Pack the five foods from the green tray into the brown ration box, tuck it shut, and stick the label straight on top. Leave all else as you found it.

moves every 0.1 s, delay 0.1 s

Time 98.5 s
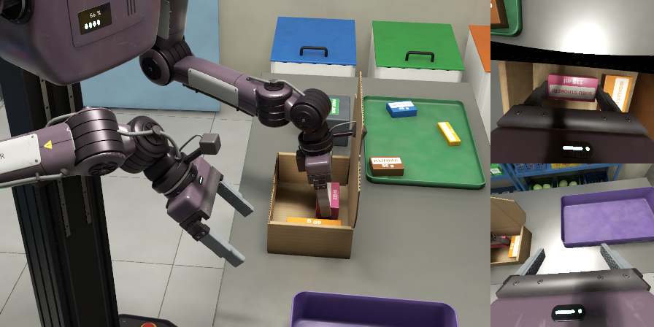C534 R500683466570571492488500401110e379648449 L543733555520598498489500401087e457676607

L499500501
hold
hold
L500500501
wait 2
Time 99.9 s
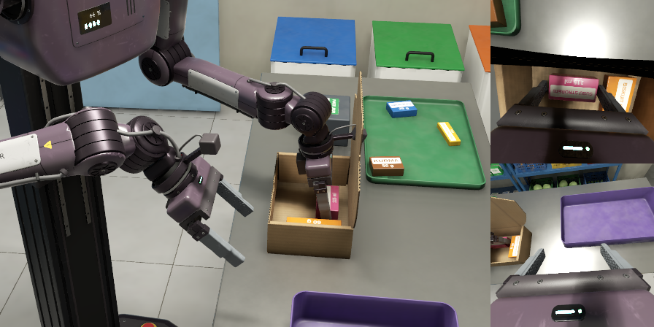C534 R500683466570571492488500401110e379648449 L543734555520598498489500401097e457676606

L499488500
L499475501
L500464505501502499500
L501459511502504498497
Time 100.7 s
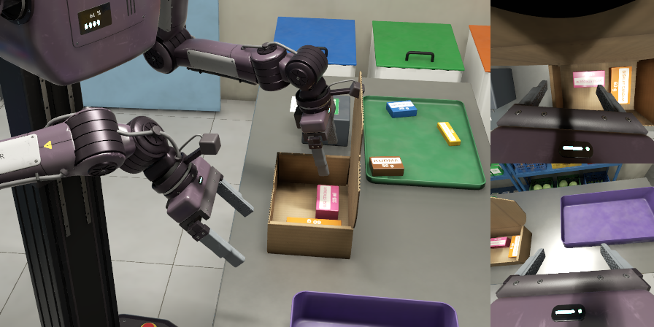C534 R500683466570571492488500401110e379648449 L544711568528596504471513405096e458673617

L507478551513522493493
L510482545510520495500
L506490527506512497500
Le501498505
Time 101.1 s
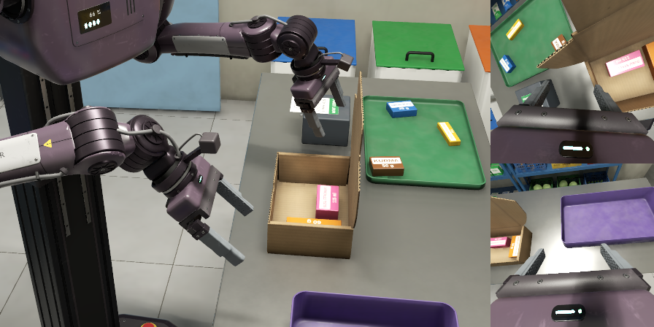C534 R500683467570571492488500401110e379648449 L547702588539592510446531422087e446669621

L501499501501500500500
Le509497511
L506499508501504500497
L517498522502513501500
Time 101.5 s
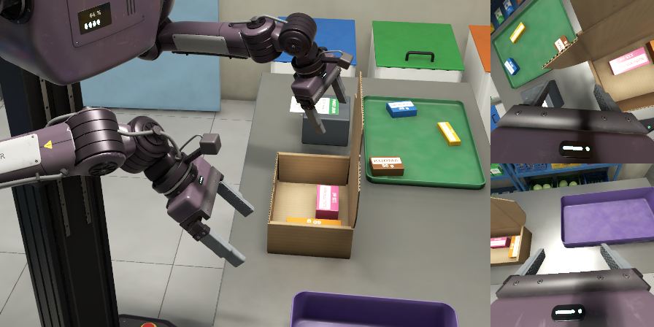C534 R500683467570571492488500401110e379648449 L549701590539591510443533425087e446669620

L525499529502518503500e506524417
L530505526500519506500e534519425
L536509522498519508500
L543513521496520511500
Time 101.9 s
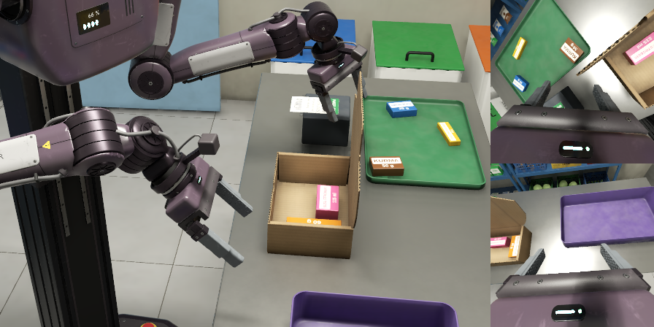C534 R500683466570571492488500401110e379648449 L562703601532595499421526444084e459677587

L546517520495521513500
L540518509495521512500
L530519494496521510500
L516520475497521507500
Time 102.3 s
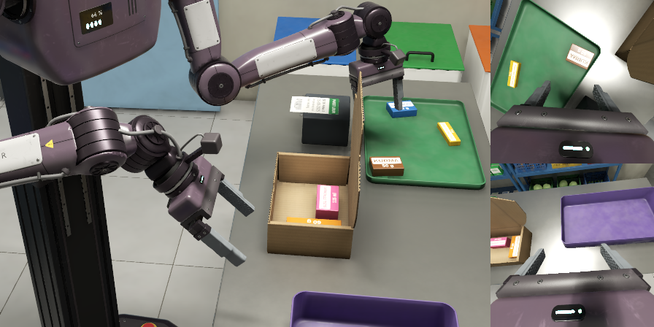C534 R500683467570571492488500401110e379648449 L579712605511598484404506472084e489674584

L505521461497520505500
L499517465498515503500
L498510478499509501500
L499504490500504500500
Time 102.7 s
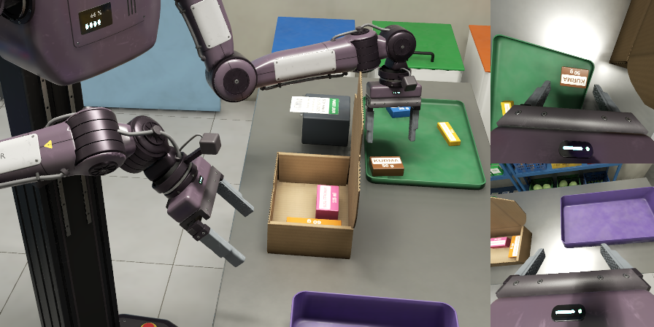C534 R500683466570571492488500401110e379648449 L581720591501598479400500496084e492673582

L499501498500501500500
hold
L499499501
hold
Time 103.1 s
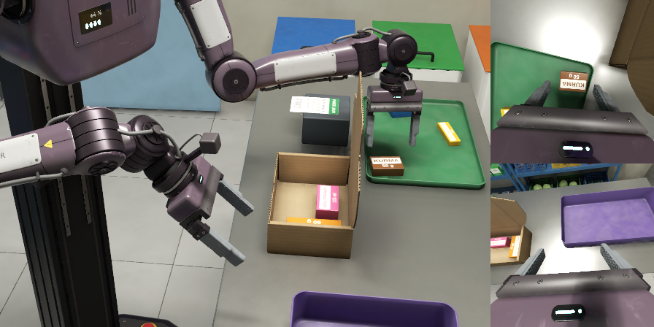C534 R500683467570571492488500401110e379648449 L581720590501598479400500497084e492673582

hold
L499499500
hold
L499498500
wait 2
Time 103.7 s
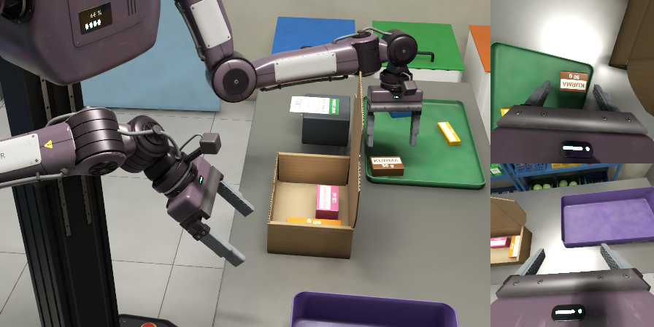C534 R500683467570571492488500401110e379648449 L581720590501598479400500496084e492673582

hold
L498513501
L497526501
L498526501
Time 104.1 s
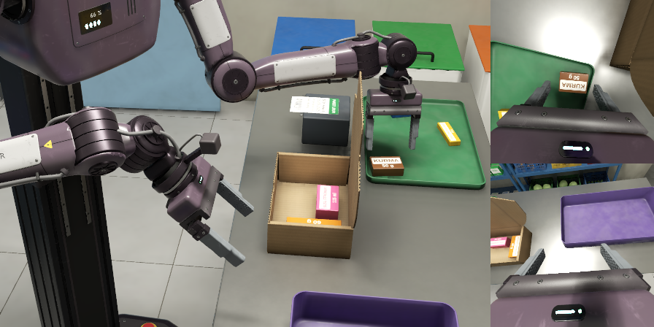C534 R500683467570571492488500401110e379648449 L581726590501598479400500496084e492673582

L499519501
L499512501
L500506500
L502502500
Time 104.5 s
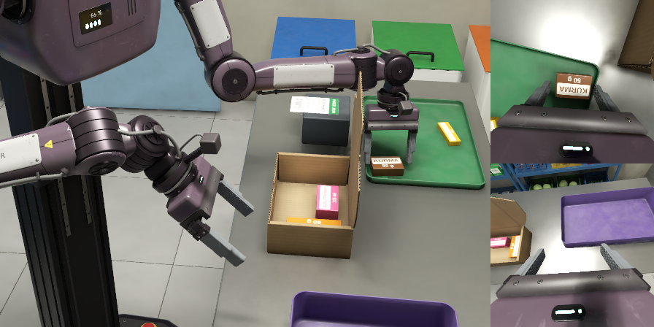C534 R500683467570571492488500401110e379648449 L581732590501598479400500496084e492673583

L504500500
L507499500
L508499500
L505501501
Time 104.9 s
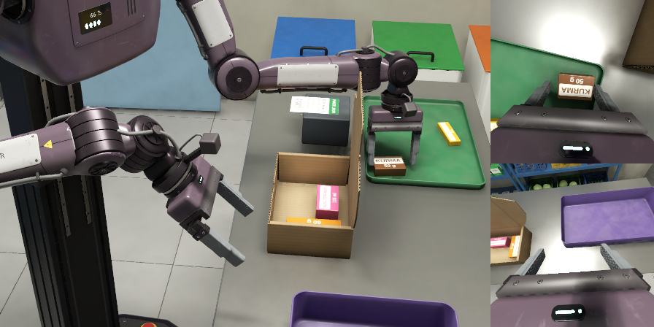C534 R500683467570571492488500401110e379648449 L584733590501598479400500497084e495672584

L501503501
L499505500
L499506500
L499504500
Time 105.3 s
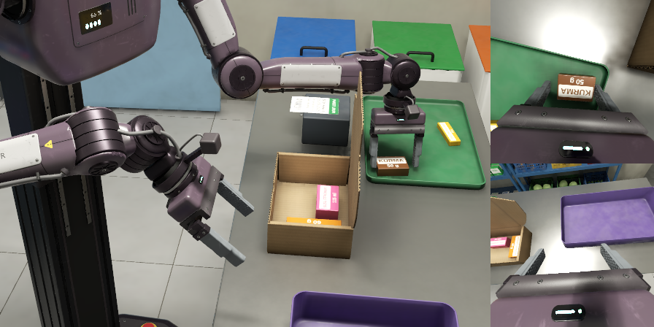C534 R500683467570571492488500401110e379648449 L584735590501598479400500496084e495672585

hold
hold
L498499501500500500481
hold
hold
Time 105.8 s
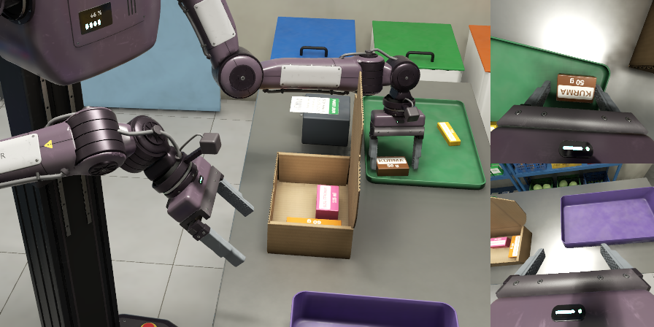C534 R500683467570571492488500401110e379648449 L584736590501598479400500496077e495672585

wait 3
L499499500500500500494
hold
hold
L499485501500500499490
L499470504501498499500
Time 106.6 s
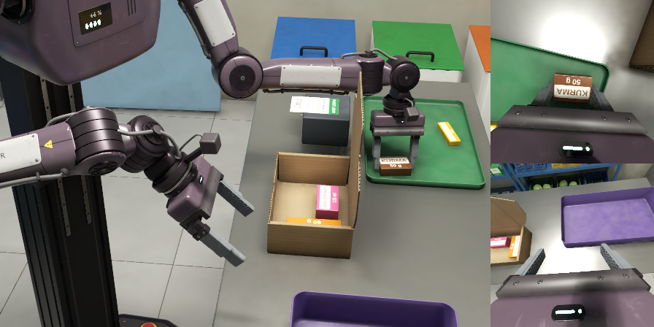C534 R500683467570571492488500401110e379648449 L584735590501598479400500496069e495672585

L499460517503490497500
L498457530505483495500
L492459534506478493500
L484465531506476492500
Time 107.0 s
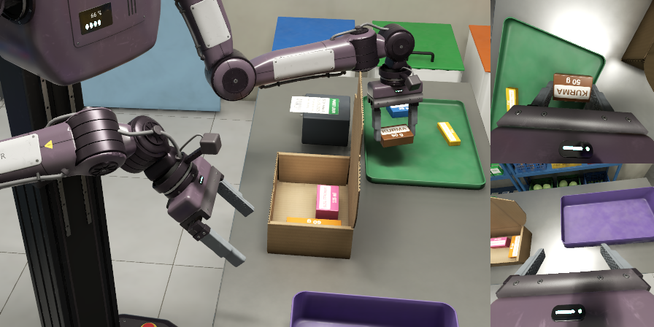C534 R500683467570571492488500401110e379648449 L584717600510599486403507478069e492674585

L470476519504476492500
L456485507502476492500
L448492497500477493500
L446496489499478494500
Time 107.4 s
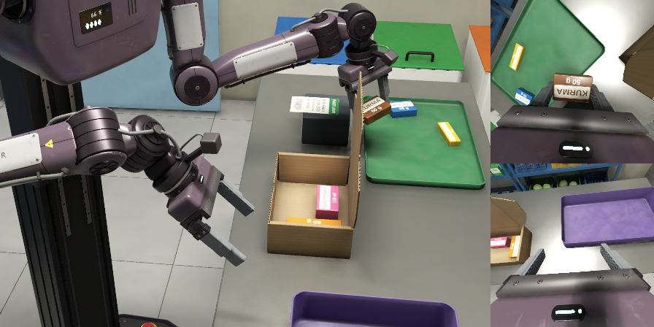C534 R500683467570571492488500401110e379648449 L569708606526597498419520445069e473678588

L451499479498479496500e440493527
L458501472496479498500
L465504463494480501500
L471506456493481503500
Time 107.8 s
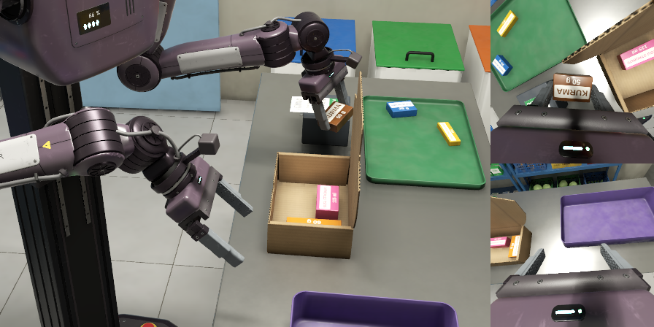C534 R500683466570571492488500401110e379648449 L548707595531595504444522420069e446675598

L473508452493481504500
L473508450492482504500
L472507450492482504500
L473506452492482504500
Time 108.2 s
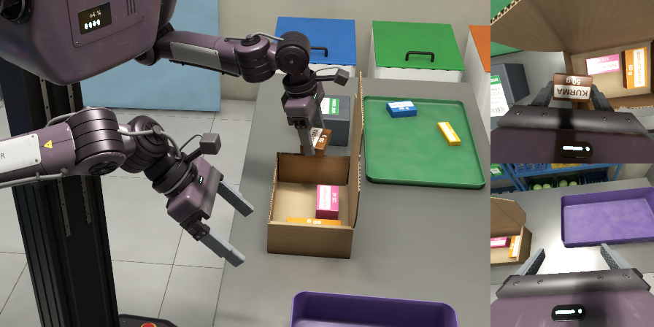C534 R500683467570571492488500401110e379648449 L536711573525597501469509405069e448670620

L478505462494485504500
L485504473496489503500
L493502486497494501500
L498500496
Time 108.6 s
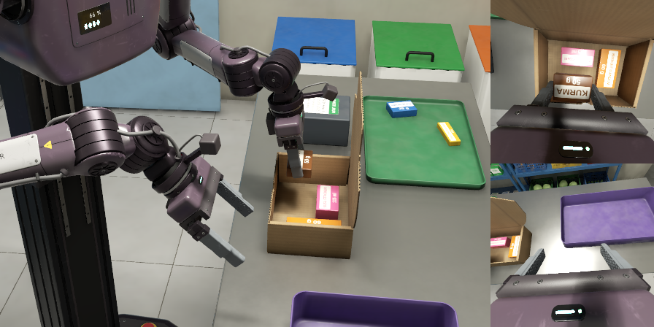C534 R500683466570571492488500401110e379648449 L528713558521598498489501401069e460670626

hold
hold
hold
hold
hold
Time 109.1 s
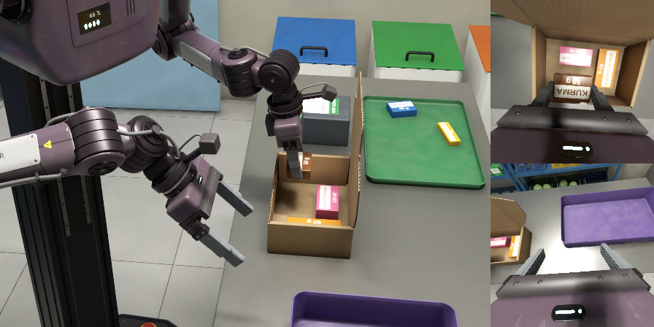C534 R500683466570571492488500401110e379648449 L528713558521598497489500401069e460670625

L501500501
hold
hold
hold
L499520501
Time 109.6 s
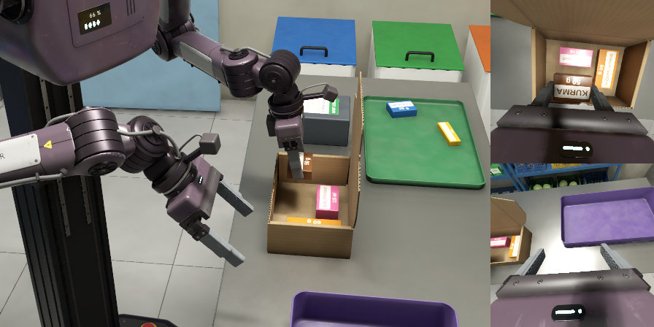C534 R500683466570571492488500401110e379648449 L528713558521598497489500401069e460670625

L499540501
L499546500
L498543500
L498530501
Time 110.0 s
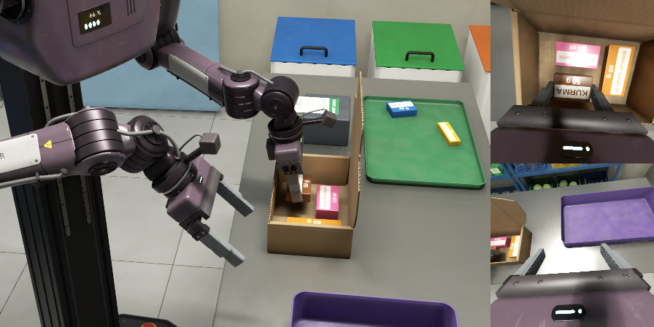C534 R500683466570571492488500401110e379648449 L528732557521598498489500401069e448672614

L499515501500500500510
L499506502
hold
hold
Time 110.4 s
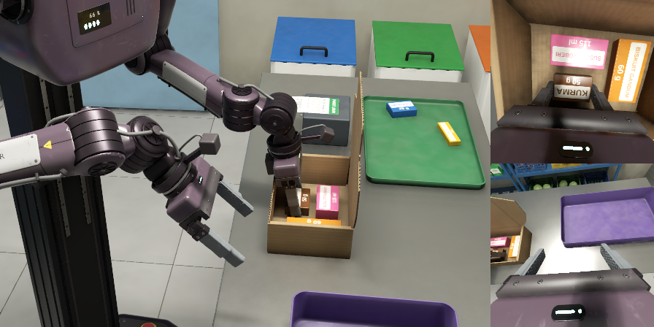C534 R500683466570571492488500401110e379648449 L528736557521598498489500401070e446673612

L500500501
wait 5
L499499501
hold
hold
hold
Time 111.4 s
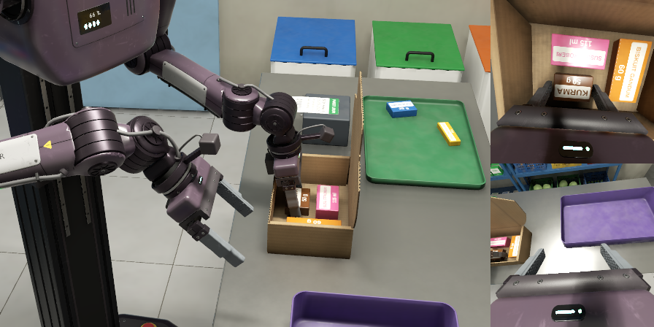C534 R500683466570571492488500401110e379648449 L528736558521598498489500401079e446673612

L500480501
L500461502
L500456506
L502459511
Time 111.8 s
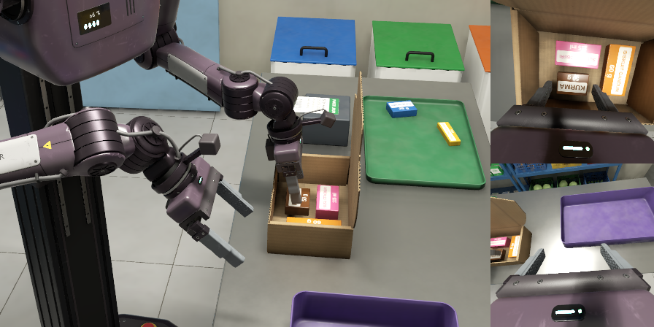C534 R500683466570571492488500401110e379648449 L528722559521598498489500401079e452671620

L505468522500499500500
L508478534500497500497
L511487546500497500500
L512495551500497500500
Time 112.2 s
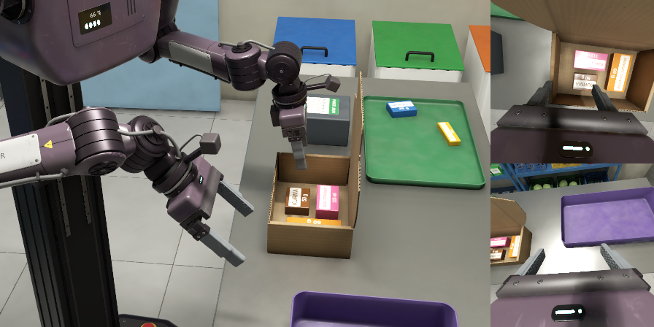C534 R500683467570571492488500401110e379648449 L532712573521598498492499400079e445670618

L507500535e486502480
Le506500504
L502500504
L506500521501498500500e501502493
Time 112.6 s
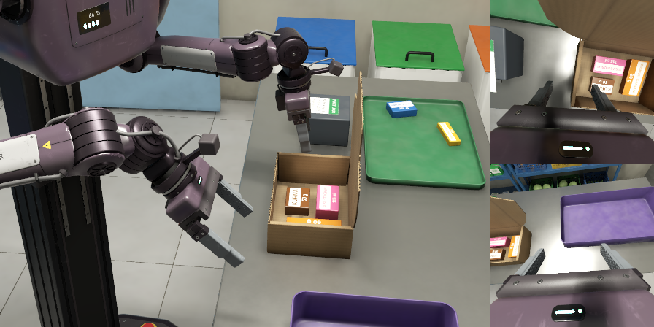C534 R500683466570571492488500401110e379648449 L533712581521598498494499400076e441671612

L512499546501497500500e499506472
L514500559500496500497e505509462
L514501561500496500500e517510467
L517501560500496500500e528510477
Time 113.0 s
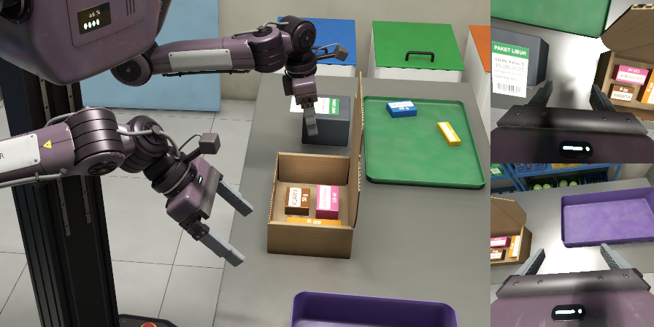C534 R500683466570571492488500401110e379648449 L538712601521598499498499400076e442673601

L521502557501496500500e536510486
L527503552501496500500e543509496
L533503547501496500500e548506503
L541504542501496500500e553502507
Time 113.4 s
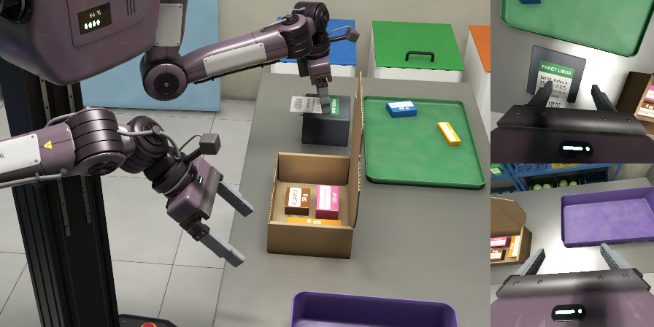C534 R500683467570571492488500401110e379648449 L549713625521598500504499400076e457677593

L547506536501496499500e557498508
L552507531501496499500
L555507528501496500500
L556507528500496500500
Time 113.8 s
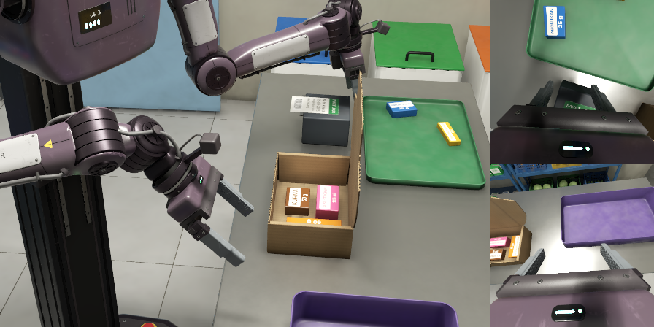C534 R500683467570571492488500401110e379648449 L573717642520598502511500401073e488675598

L556507527500497499500
L554507526501497499500
L551506525501496499500
L535502517
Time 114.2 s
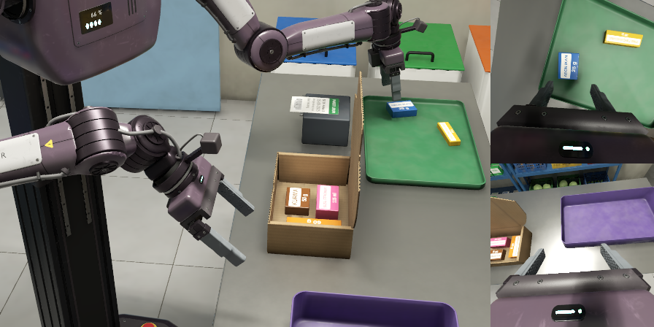C534 R500683467570571492488500401110e379648449 L597721654520598503516499401073e513661604

L513499506
hold
hold
hold
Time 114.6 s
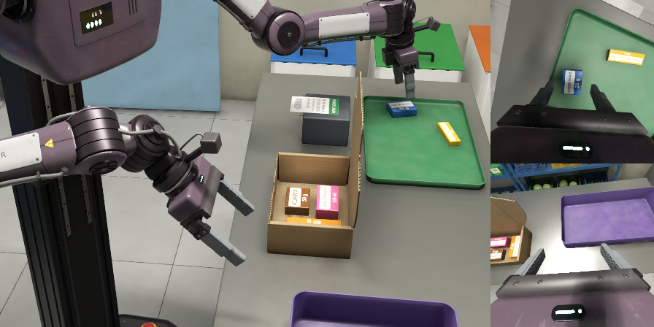C534 R500683467570571492488500401110e378648449 L601721655520598503517500401073e516659605

hold
L499515500
L498529499
L498529499
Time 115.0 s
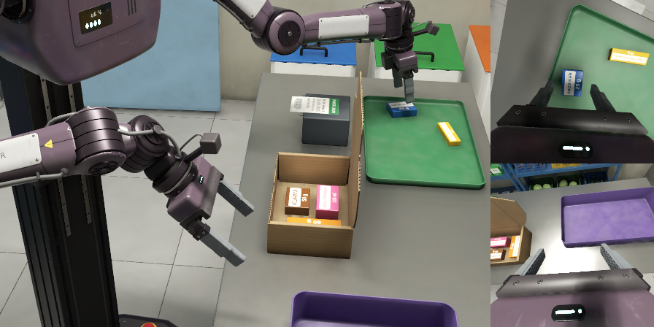C534 R500683467570571492488500401110e379648449 L601728655520598503516500401073e517658605

L498522500500499499500
L498515499
L498508499
L499502500
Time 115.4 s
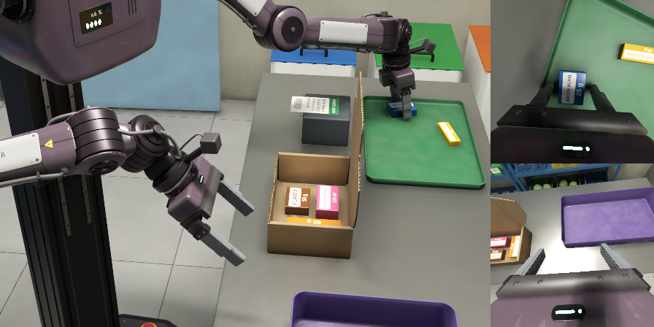C534 R500683467570571492488500401110e379648449 L600735655521598503517500402073e518657606

L499500500
hold
L498498500500500500473
hold
L498499500
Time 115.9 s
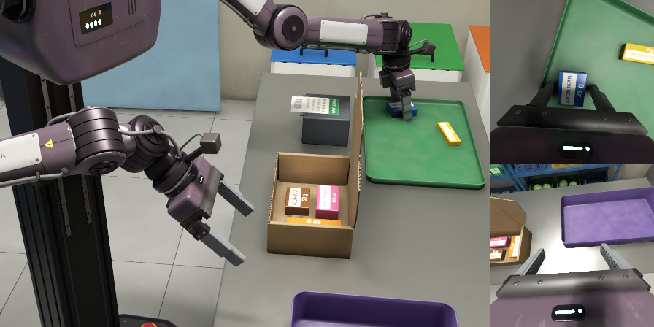C534 R500683467570571492488500401110e379648449 L601736655521598503517500402073e518657606

hold
hold
hold
hold
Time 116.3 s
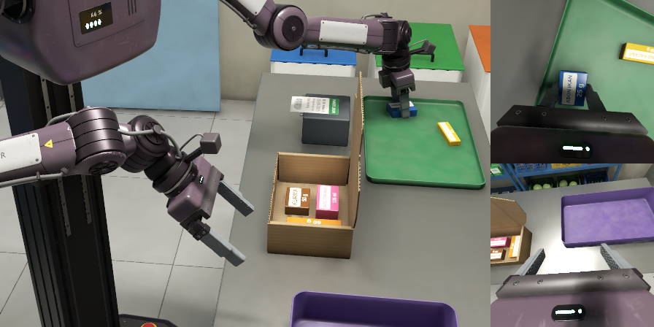C534 R500683467570571492488500401110e379648449 L600736655521598503517500402049e518657606

hold
L499498500500500500495
L499496500500500500490
L498484500
L497470499
L496460497
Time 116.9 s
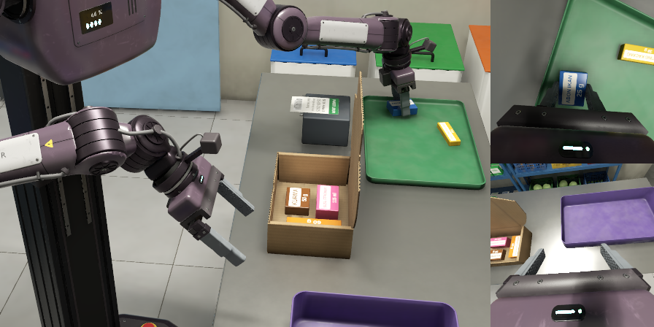C534 R500683467570571492488500401110e379648449 L601733655521598503517500402048e517657606

L493458495500501500500
L483466487
L474475479500502500500
L463486470500503501500
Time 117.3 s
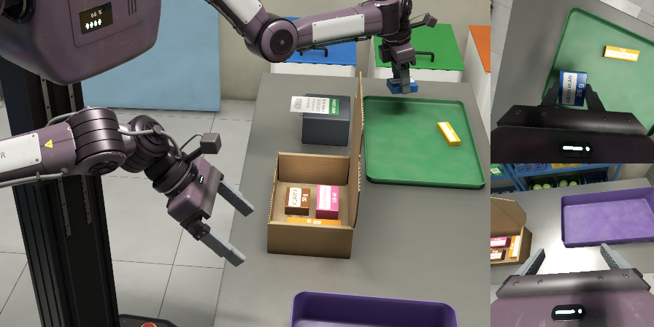C534 R500683467570571492488500401110e379648449 L596715651521598504516500401048e508666602

L455494463500503501500
L451498459499503500500
L451499459499503500500
L450500459500503501500e448512501
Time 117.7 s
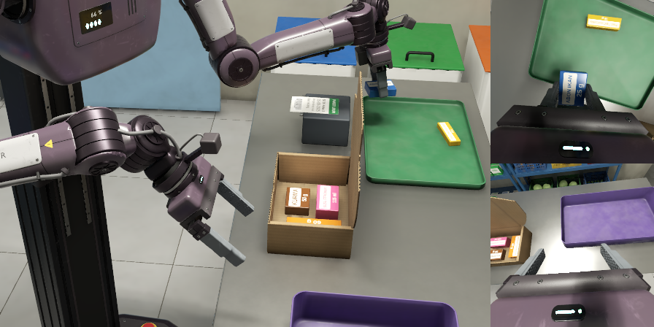C534 R500683467570571492488500401110e379648449 L577712634522598503512500401048e484676598

L450500460500503501500e448507505
L450500460499503501500e447503506
L451500459499503501500
L451500459500504501500
